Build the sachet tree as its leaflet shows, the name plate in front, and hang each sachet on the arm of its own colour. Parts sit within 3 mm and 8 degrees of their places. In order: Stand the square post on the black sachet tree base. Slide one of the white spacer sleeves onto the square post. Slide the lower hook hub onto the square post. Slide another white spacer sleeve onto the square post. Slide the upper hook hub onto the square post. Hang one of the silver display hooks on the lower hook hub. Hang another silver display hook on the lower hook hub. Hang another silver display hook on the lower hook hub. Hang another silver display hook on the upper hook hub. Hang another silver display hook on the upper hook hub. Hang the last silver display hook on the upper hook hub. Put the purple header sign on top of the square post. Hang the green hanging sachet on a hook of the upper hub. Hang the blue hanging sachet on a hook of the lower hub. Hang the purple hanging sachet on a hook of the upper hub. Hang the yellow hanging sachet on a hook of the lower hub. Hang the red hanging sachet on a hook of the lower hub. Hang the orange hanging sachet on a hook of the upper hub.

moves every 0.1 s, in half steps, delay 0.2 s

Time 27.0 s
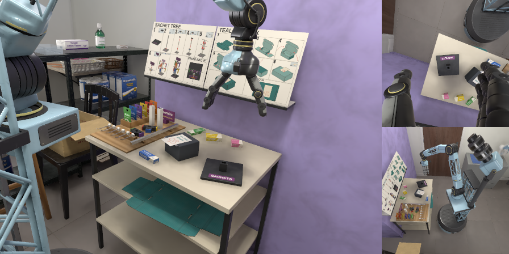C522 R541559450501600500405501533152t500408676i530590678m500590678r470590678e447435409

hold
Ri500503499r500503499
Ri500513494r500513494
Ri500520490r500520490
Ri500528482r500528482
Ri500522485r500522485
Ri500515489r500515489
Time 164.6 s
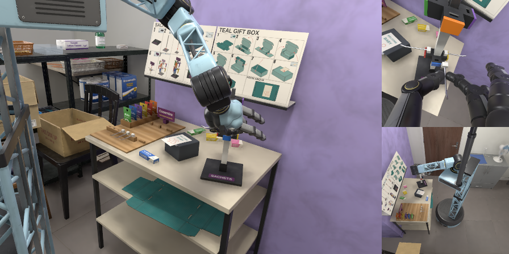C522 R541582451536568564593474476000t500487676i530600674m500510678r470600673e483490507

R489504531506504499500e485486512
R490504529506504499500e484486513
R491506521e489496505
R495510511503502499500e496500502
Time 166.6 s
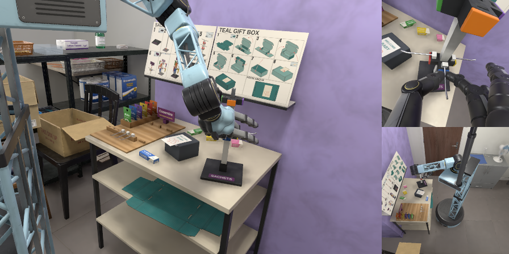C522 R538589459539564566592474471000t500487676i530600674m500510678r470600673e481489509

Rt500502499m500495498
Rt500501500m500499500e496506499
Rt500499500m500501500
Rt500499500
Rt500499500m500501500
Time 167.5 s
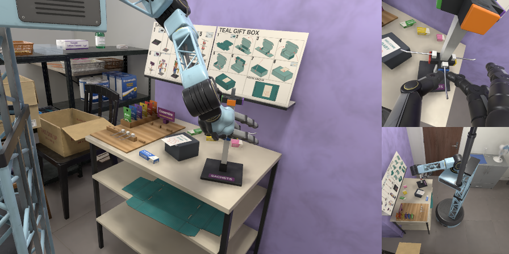C522 R538589459539564566592474471004t500485676i530600674m500512679r470600673e480489509

R492486487t500499500i500516489r500516489
R487480479i500513490r500512490
R482476473i500509492r500509493
R467474466i500506495r500506495e505508496
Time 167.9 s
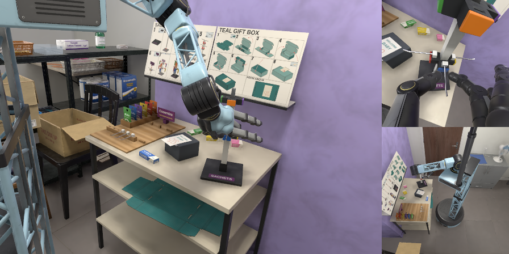C522 R537588457539564566592474471013t500480676i530616664m500517678r470617663e480489509

R446476466502504501500e496514499
R417498483502506501500i500502498e480514508
R395522507500508500500e466504518
R385540532500510500500e451494527
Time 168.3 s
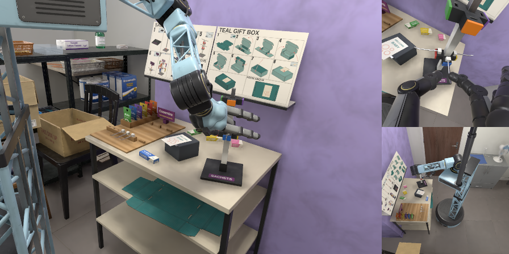C522 R529583450540564565591474469013t500481676i530624657m500517678r470624657e481490508

R384546548502510501500e443486534
R386548559501510503500e441480531
R389546565501510503500e440472532
R390544571499510502500e437466533
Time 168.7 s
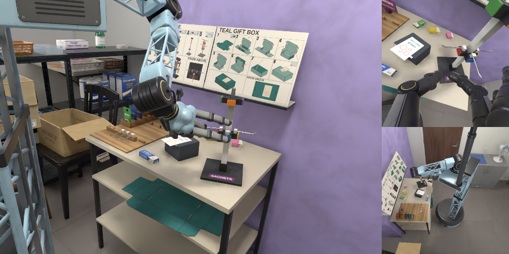C522 R506591457545564563589474462013t500481676i530624657m500517678r470624657e472489513

R391540574499508502500e437466530
R393538578499508502500e438464528
R394534580499508502500e440462525
R396532584501508503500e442464522
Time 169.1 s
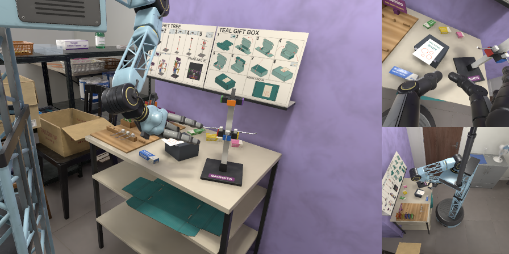C522 R484599471549564559586474456013t500481676i530624657m500517678r470624657e460484519

R396528584501508503500e443462520
R397526585499508502500e447466515
R396524587499508502500e448468513
R398524588499506502500e443472513
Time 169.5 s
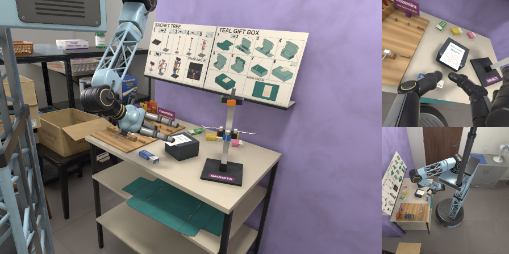C522 R463606488553564556583475450013t500481676i530624657m500517678r470624657e448477524

R398522588501506503500
R398522588502508501500
R398522588502508501500
R396524587499508502500e443494506
